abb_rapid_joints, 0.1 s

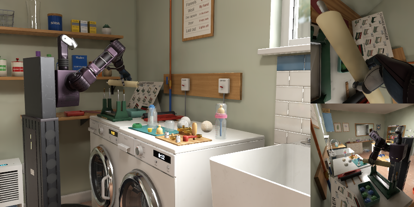R joints 135 15 -122 92 103 -64 40, 528 -23 1099, -5 -34 -94, 91 36 -18, 30, tips 15 16 104, 18 57 105, 3 60 105, -10 62 102, -23 58 92. Torso joints 619. Base. Camera -828 -1660 1157, 71 70 -9, 70 -71 0
MoveAbsJ [134.6,14.8,-122.4,91.5,103.1,-64.4,40.2], vmax, fine, tool0;
g_MoveTo 30.0;
Set_thumb [14.7,16.0,104.1];
Set_index [18.1,57.3,105.1];
Set_middle [3.2,59.9,105.3];
Set_ring [-10.2,61.5,102.1];
Set_little [-23.2,57.7,91.5];
Set_torso [619.0];
Set_base [0.0,0.0,0.0];

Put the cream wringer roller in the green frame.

MoveAbsJ [140.8,8.7,-124.9,97.1,102.0,-67.4,61.8], vmax, fine, tool0;
g_MoveTo 14.6;
Set_thumb [10.8,53.1,89.1];
Set_index [16.4,35.5,97.0];
Set_middle [3.9,46.0,100.6];
Set_ring [-9.6,55.2,100.9];
Set_little [-21.5,54.8,91.1];
Set_base [0.1,0.0,0.0];
